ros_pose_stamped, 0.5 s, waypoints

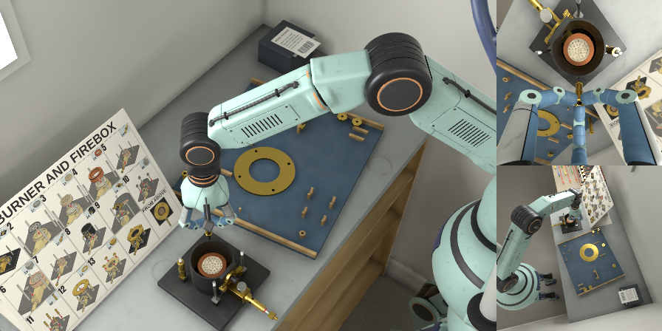R 469 377 132, -1 1 -100, 97 26 0, 7, tips 0 -12 132, 10 5 132, -10 6 132. Base. Camera -48 901 1229, 39 -49 -78, -79 -61 0
pose: {position: {x: 0.4694, y: 0.3772, z: 0.1318}, orientation: {x: -0.609, y: -0.793, z: -0.003, w: 0.006}}
gripper: {position: 0.0072}
thumb: {thumb_x: 0.0000, thumb_y: -0.0117, thumb_z: 0.1316}
index: {index_x: 0.0101, index_y: 0.0053, index_z: 0.1320}
middle: {middle_x: -0.0102, middle_y: 0.0058, middle_z: 0.1317}
base: {forward: 0.0000, left: 0.0000, turn_left: 0.000}

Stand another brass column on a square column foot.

pose: {position: {x: 0.4692, y: 0.3772, z: 0.1077}, orientation: {x: -0.609, y: -0.793, z: -0.004, w: 0.006}}
gripper: {position: 0.0000}
thumb: {thumb_x: 0.0000, thumb_y: -0.0069, thumb_z: 0.1286}
index: {index_x: 0.0018, index_y: 0.0009, index_z: 0.1262}
middle: {middle_x: -0.0031, middle_y: 0.0015, middle_z: 0.1264}
